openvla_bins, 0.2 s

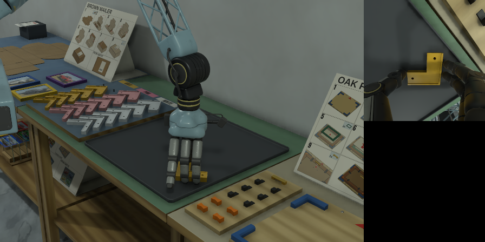R 17 126 1382, -1 92 38, -13 38 -92, 89, tips 0 -57 176, 30 55 178, 0 55 178, -30 122 159. Base. Camera 693, 1 -92 -40

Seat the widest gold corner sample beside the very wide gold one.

128 128 128 128 128 128 134 128 132 128 128 124 128 128 124 128 128 126 130 128 128 128
